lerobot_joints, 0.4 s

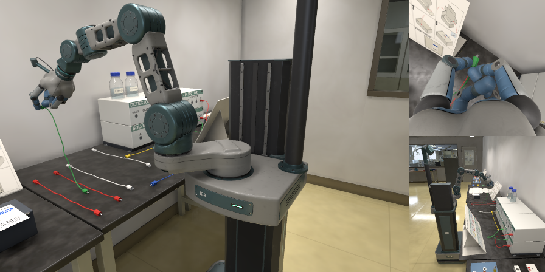R joints 42 44 10 99 -7 27 109, 267 -648 1096, 17 -68 -71, -96 4 -26, 0, tips 0 -26 160, 5 0 151, 0 -12 139, 23 0 98. Torso joints 577. Base. Camera 697 364 1250, -78 -55 -29, -57 82 -2
{"j1.pos": 41.6, "j2.pos": 43.7, "j3.pos": 9.9, "j4.pos": 99.0, "j5.pos": -7.2, "j6.pos": 26.9, "j7.pos": 108.9, "grip.pos": 0, "thumb_x.pos": 0.0, "thumb_y.pos": -25.7, "thumb_z.pos": 160.3, "index_x.pos": 5.2, "index_y.pos": 0.0, "index_z.pos": 150.7, "middle_x.pos": 0.0, "middle_y.pos": -12.5, "middle_z.pos": 138.6, "ring_x.pos": 23.3, "ring_y.pos": 0.0, "ring_z.pos": 97.9, "t1.pos": 577.2, "forward.pos": 0.0, "left.pos": 0.0, "turn_left.pos": 0.0}

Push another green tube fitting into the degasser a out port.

{"j1.pos": 41.4, "j2.pos": 46.0, "j3.pos": -3.1, "j4.pos": 100.4, "j5.pos": -12.6, "j6.pos": 39.0, "j7.pos": 109.9, "grip.pos": 0, "thumb_x.pos": 0.0, "thumb_y.pos": 3.8, "thumb_z.pos": 144.7, "index_x.pos": -9.1, "index_y.pos": 0.0, "index_z.pos": 139.9, "middle_x.pos": 0.0, "middle_y.pos": -5.7, "middle_z.pos": 144.5, "ring_x.pos": 23.3, "ring_y.pos": 0.0, "ring_z.pos": 97.8, "t1.pos": 577.2, "forward.pos": 0.0, "left.pos": 0.0, "turn_left.pos": 0.0}
